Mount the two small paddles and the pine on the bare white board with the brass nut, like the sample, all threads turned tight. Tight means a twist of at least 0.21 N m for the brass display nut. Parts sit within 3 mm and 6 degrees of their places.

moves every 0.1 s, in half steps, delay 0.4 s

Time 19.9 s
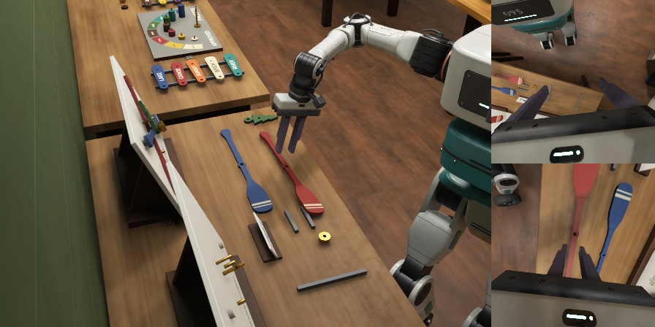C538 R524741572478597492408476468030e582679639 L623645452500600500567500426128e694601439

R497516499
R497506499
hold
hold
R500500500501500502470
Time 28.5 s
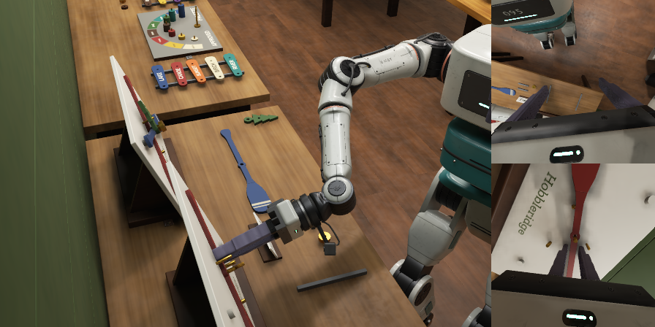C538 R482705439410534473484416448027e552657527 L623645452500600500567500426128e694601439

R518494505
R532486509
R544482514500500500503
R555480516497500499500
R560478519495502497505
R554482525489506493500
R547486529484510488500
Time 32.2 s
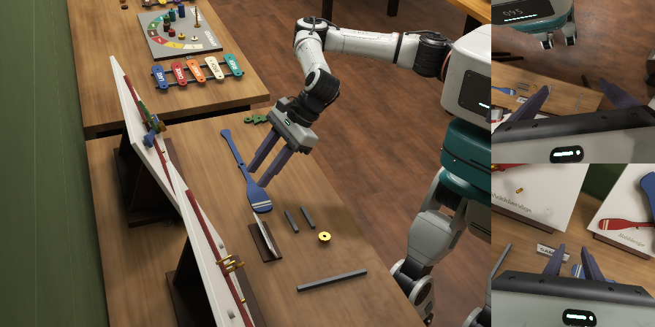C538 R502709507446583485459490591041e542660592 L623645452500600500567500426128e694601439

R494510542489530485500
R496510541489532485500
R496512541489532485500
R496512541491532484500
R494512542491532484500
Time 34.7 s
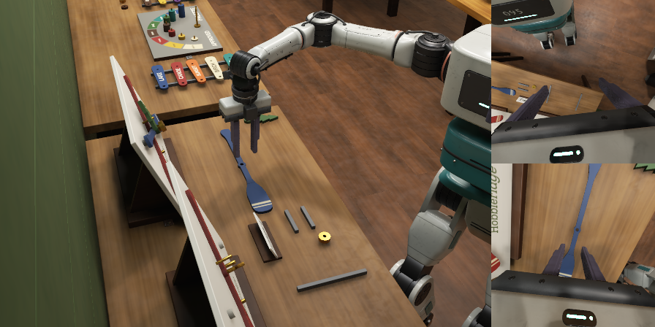C538 R496731559498600499593502537041e551666613 L623645452500600500567500426128e694601439

hold
R500514500500502500500
R501528502
R501528502
R500516500
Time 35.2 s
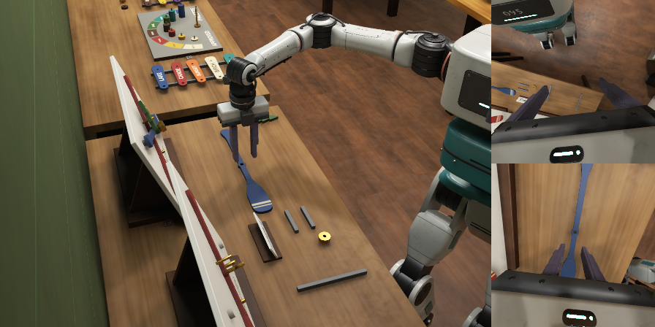C538 R496735560500600500595500530041e550666612 L623645452500600500567500426128e694601439

R502508499
hold
hold
hold
hold
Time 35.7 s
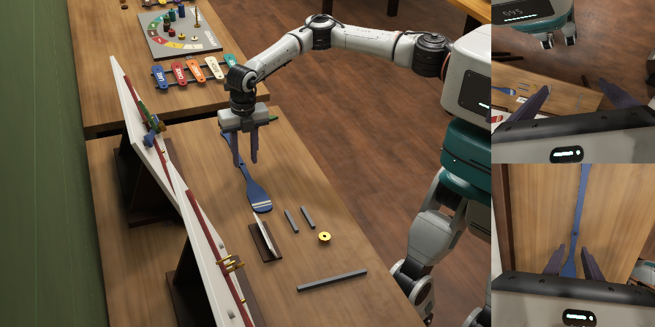C538 R496741560500600500596500530041e550667612 L623645452500600500567500426128e694601439

R498512501500502500500
R498524501
R498532501
R498534501
R500526500
R500516500
R501508502
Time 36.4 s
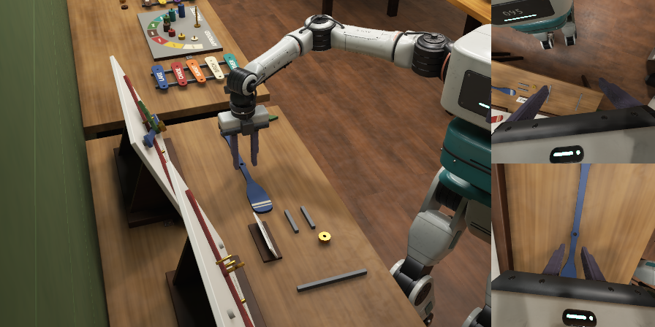C538 R496744560500600500596500529041e550668611 L623645452500600500567500426128e694601439

hold
R500500500
R500500500500500500460
hold
hold
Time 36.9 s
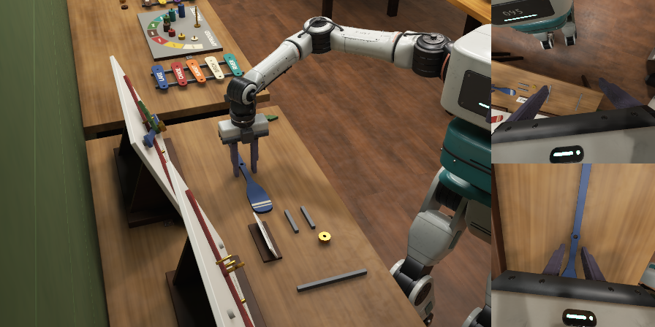C538 R496750561500600500596500529041e550669611 L623645452500600500567500426128e694601439

hold
hold
hold
hold
hold
R499490498
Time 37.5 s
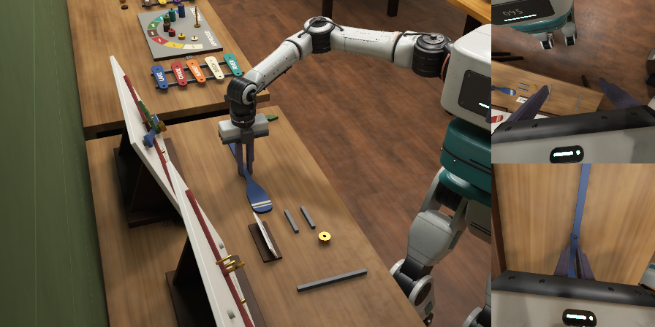C538 R496750561500600500596500529015e550669611 L623645452500600500567500426128e694601439

R499480498
R500462500
R500444500
R503426495
R507416489
R514412479501494502500
R520414469499488504500
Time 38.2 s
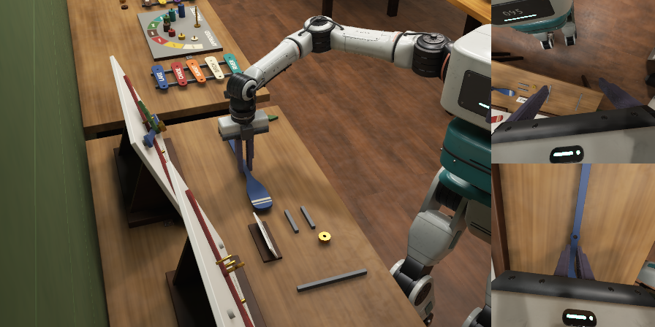C538 R496745561500600500596500529015e550668611 L623645452500600500567500426128e694601439

R522426462498480507500
R521440460497472511500
R519450461498470513500e502484499
R518458463498468515500
R517462461500466515500
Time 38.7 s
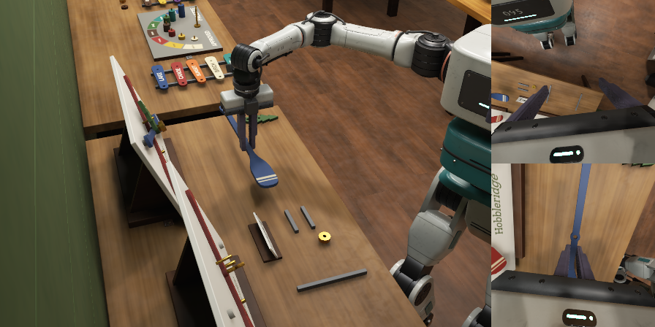C538 R499720555497600499594503535015e550664611 L623645452500600500567500426128e694601439

R517464461500468515500
R517464459500468515500
R514466458501468516500
R514468456503468516500
R516470455505468515500
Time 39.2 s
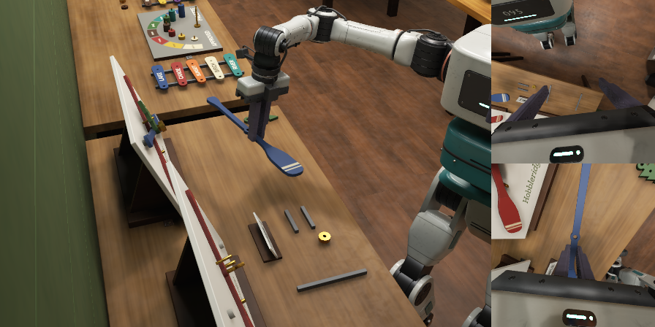C538 R505707544484599496577515562015e550661610 L623645452500600500567500426128e694601439

R516472455505468517500
R515472454505470517500
R514474452505470517500
R514476450507470517500
R511478448508470519500
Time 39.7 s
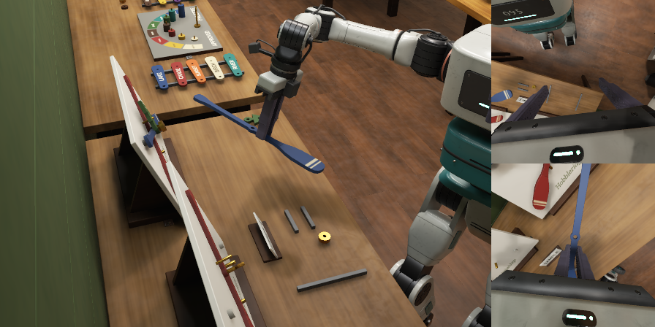C538 R509698532470595492552523582015e547659606 L623645452500600500567500426128e694601439

R511482448508470519500
R511484448510470518500e490484468
R511484446510470518500e491482463
R510488445510472520500e491482459
R508490445512472519500e491488457
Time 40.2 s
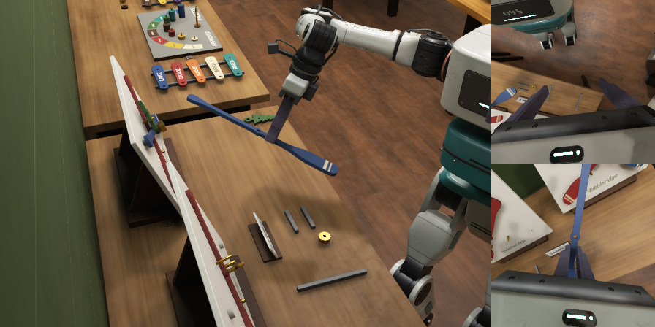C538 R513692518457590488521523595015e544656597 L623645452500600500567500426128e694601439

R506492446512472519500e492490454
R506496446512474519500
R504498444515474521500
R503500443515474521500
R501504443515476521500
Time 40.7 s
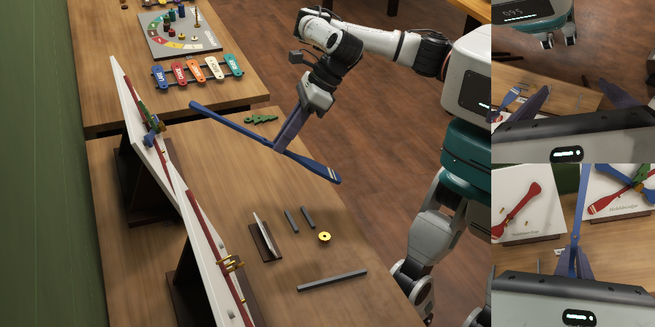C538 R516688503445582484490513599015e541651585 L623645452500600500567500426128e694601439

R500506446517476522500
R500508446517476522500
R497508444517476520500
R496510445517478522500
R494512447519478521500
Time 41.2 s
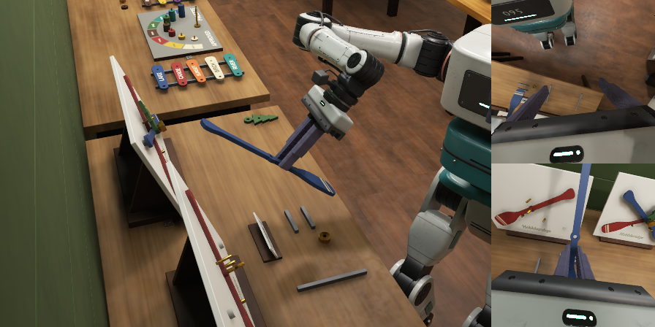C538 R516688489435574481468497595015e540650574 L623645452500600500567500426128e694600439

R494516447519478521500
R492518448519480521500
R490518449520480523500
R489520451522482523500e512500452
R487522452522482523500e515496454
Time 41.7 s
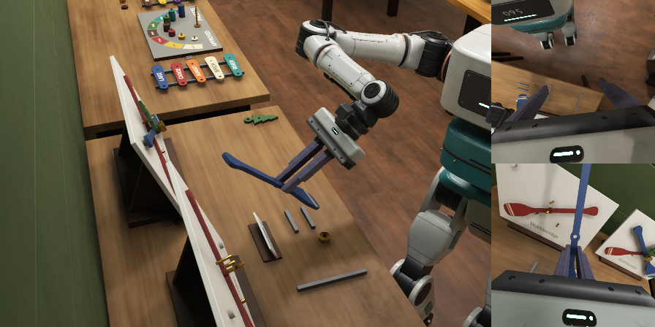C538 R515691472425562477450469581015e542649557 L623645452500600500567500426128e694600439

R483520453522482523500e514506456
R480522456522484523500e514508458
R479524458524484522500e514514458
R475524460524484522500e513516462
R472524465521486521500e514514464
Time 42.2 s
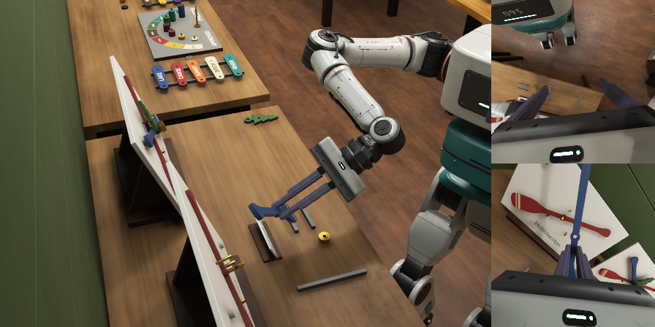C538 R512697458417549475447442562015e545650544 L623645452500600500567500426128e694601439

R468522470518490517500
R464520478515492514500
R464516484
R469512489503498503500
R477510494
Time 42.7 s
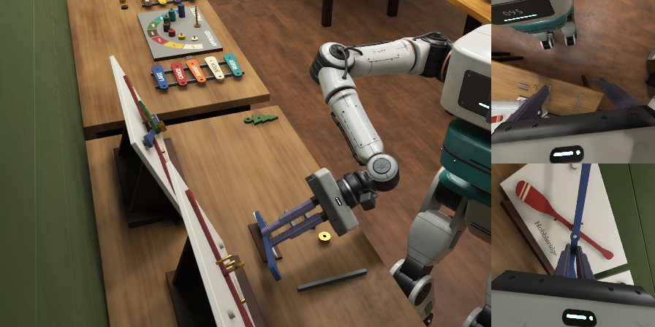C538 R505704447411537473455420540015e549654533 L623645452500600500567500426128e694601439

R486506496
hold
hold
hold
hold
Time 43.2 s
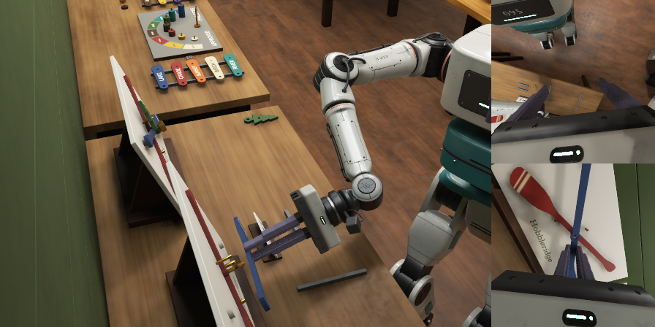C538 R497708443410534472458416534015e550657531 L623645452500600500567500426128e694601439

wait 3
R497500499
R495502497
R493504498502500499500
R491504499
R491504499
R491504497
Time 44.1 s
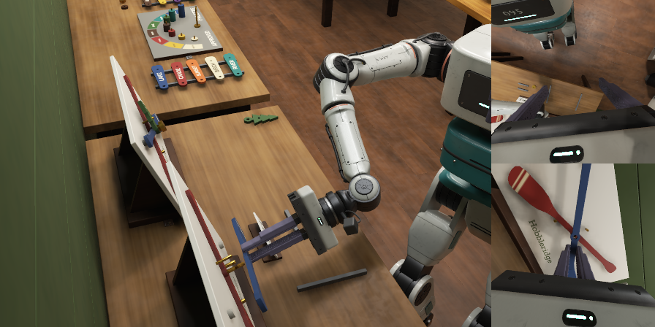C538 R496708443410534472458416534015e550657531 L623645452500600500567500426128e694601439

R491502497
R492502496
R492504496
R491504499
R489502499
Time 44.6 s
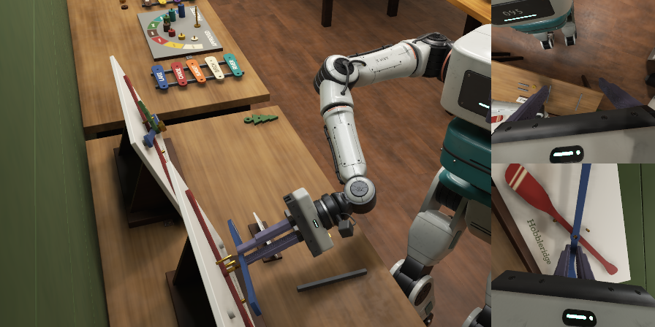C538 R493709442410534473458416533015e550658531 L623645452500600500567500426128e694601439

R489502497
R491504497
R492504496
R491502497
R491502499
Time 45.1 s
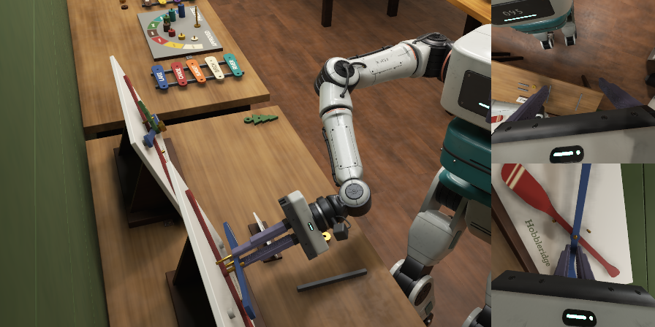C538 R491710442410534473458416533015e550660530 L623645452500600500567500426128e694601439

R491504499
R493504498498500501500
R493504498
R493502498497502499500
R495502497497502499512
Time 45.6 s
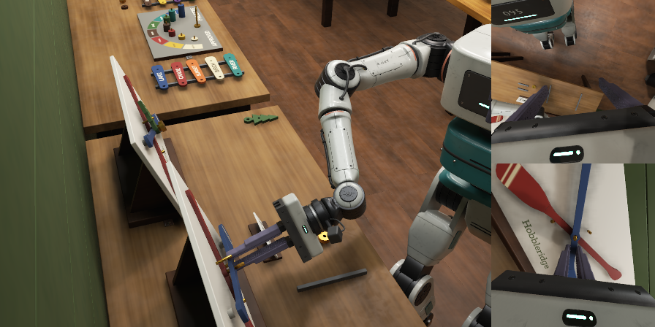C538 R488711441410534473458416533015e551661529 L623645452500600500567500426128e694601439

hold
hold
hold
hold
hold
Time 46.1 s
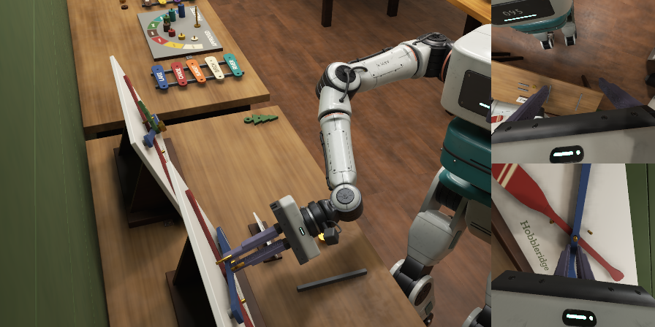C538 R487711440410534473458416535015e551662529 L623645452500600500567500426128e694601439

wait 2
R507498502
R518494505
R533486511
R547482517500500500508
R557480528499502496500
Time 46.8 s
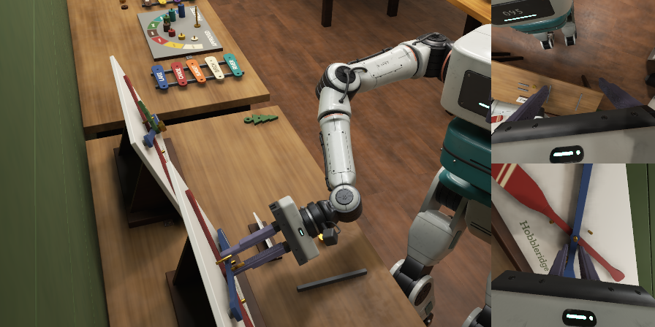C538 R487712440410534473458416535027e551662529 L623645452500600500567500426128e694601439

R560478540498502492513
R552484561494504487500e481464548
R544490581490508482509e476470564
R528498596489510478500e471484582
R514502605490510474503e472488599
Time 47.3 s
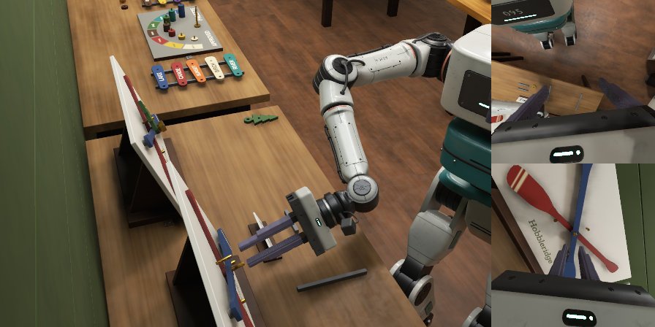C538 R499707445411535473456418536027e548656535 L623645452500600500567500426128e694601439

R506508609490512474500e478494603
R503508610490512476500e485500607
R498510609490512476500e493502613
R496512608490514474500
R496512608490514474500
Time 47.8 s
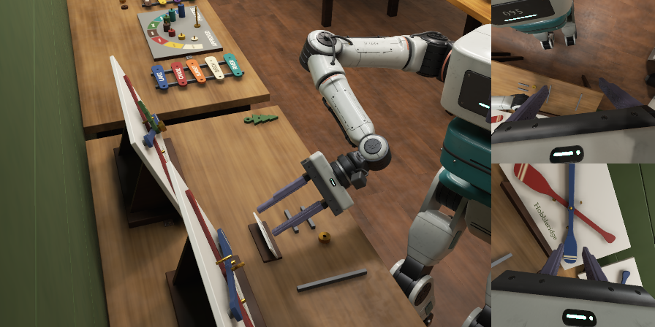C538 R508706470417549474445431547047e541651559 L623645452500600500567500426128e694601439

R496510608490514476500
R496512608493516477500
R494512609493516477500
R493512607493516477500
R493512607495516476500
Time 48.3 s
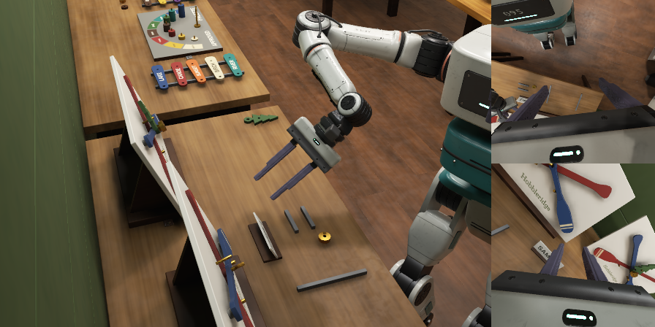C538 R507708500428565477437451560047e542654591 L623645452500600500567500426128e694601439

R493512607495516476500
R493512607495518476500
R493512605495518478500
R493512605497518478500
R491512607497518478500
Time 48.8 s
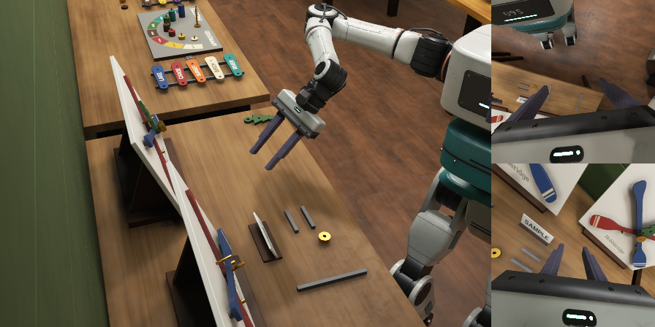C538 R505711530441579482437469572047e556662619 L623645452500600500567500426128e694601439

R491514607497518478500e545532532
R493516607499520477500
R493514605500520479500
R493516607500520479500
R491516607500520479500
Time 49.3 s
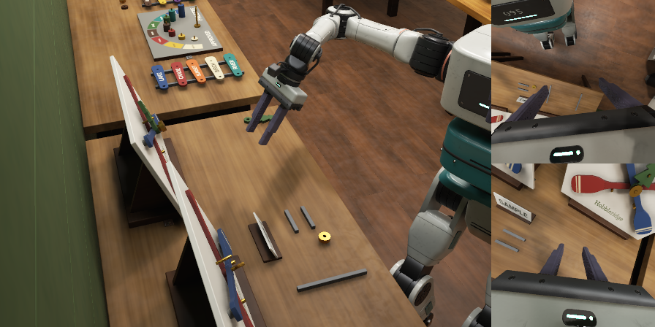C538 R503715560457589487446486583047e571671633 L623645452500600500567500426128e694601439

R491518607502520480500
R493518605502520480500e505504503
R493522605504520480500e497502499
R492526603504520480500e492498496
R492532597505520482500
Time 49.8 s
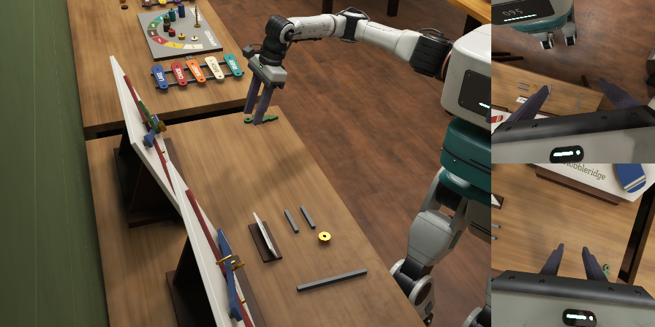C538 R501719590474596492460497592047e578674638 L623645452500600500567500426128e694601439

R492540588505520484500
R495548571506516486500
R496552549505512490500
R498548526505508494500
R499538511
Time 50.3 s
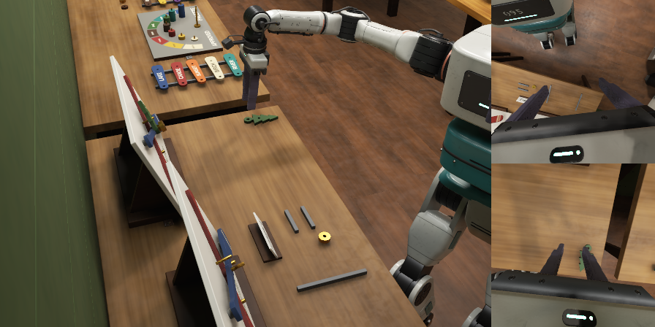C538 R499727618492600497478501598047e576673636 L623645452500600500567500426128e694601439

R499526503
R500516500500500500500
R500508500
hold
hold
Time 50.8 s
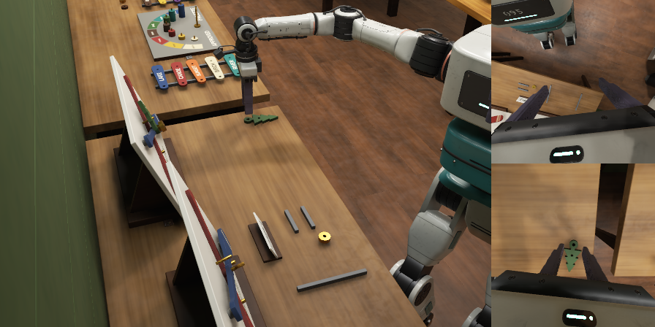C538 R499739627500600500486500599047e573672635 L623645452500600500567500426128e694601439

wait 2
R500514500
R500526500
R499532503
R498534501e497506497
R500528500
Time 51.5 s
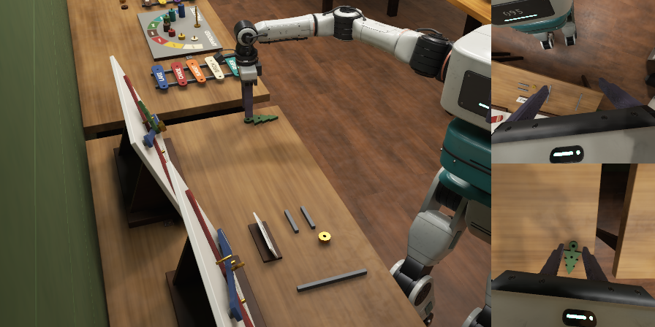C538 R498741627500600500486500599047e573672635 L623645452500600500567500426128e693601439

R500516500
R500508500
hold
hold
R500500500500502500460
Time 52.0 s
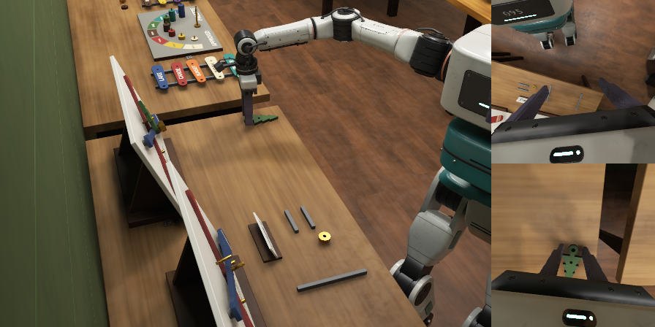C538 R498749628500600500486500599047e573672635 L623645452500600500567500426128e694601439

R500500500500502500460
R500500500500500500460
hold
R500500500500500500467
hold
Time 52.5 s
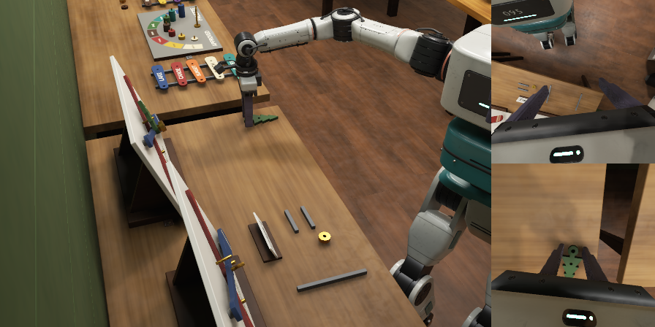C538 R498750628500600500487500599047e572672635 L623645452500600500567500426128e694601439

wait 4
R500490500
R500478500
R499460498
R499444496500498500500
R500434492501492502500
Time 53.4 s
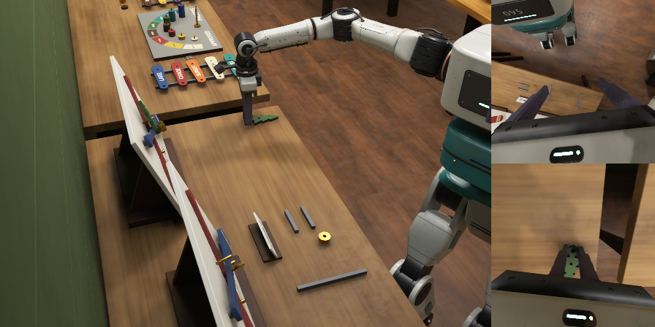C538 R498750628500600500487500599025e573672635 L623645452500600500567500426128e694601439

R501430483499486504500
R502438466498478507500e512512505
R504450453499472511500e510514505
R505462442499468511500
R507472435499466511500
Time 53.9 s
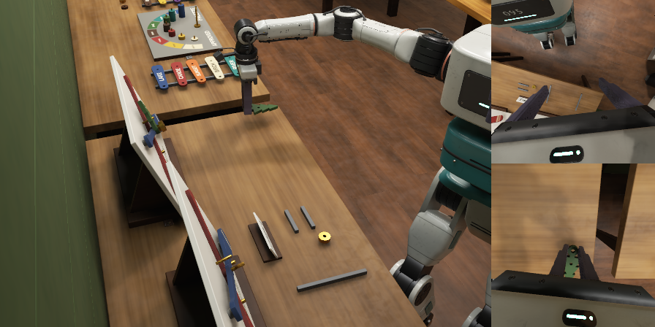C538 R498736626498600500483500599025e574672636 L623645452500600500567500426128e694601439

R505478429500464513500
R505480429500464513500
R505482429500466513500
R505484427500466515500
R507486429502466514500
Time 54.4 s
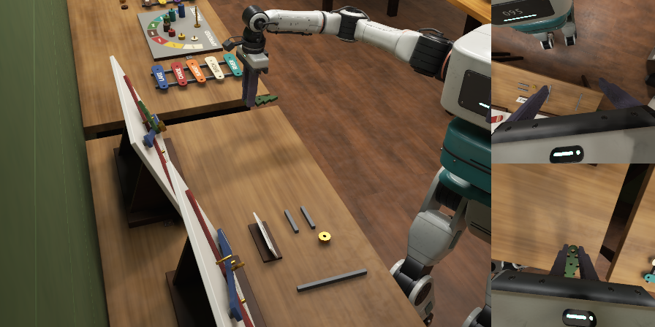C538 R499724611488599498455497589025e577674637 L623645452500600500567500426128e694600439

R507488429504466513500e495502497
R507488427505466515500e489504493
R505486427505466515500
R505488427507466515500
R505490429507466515500
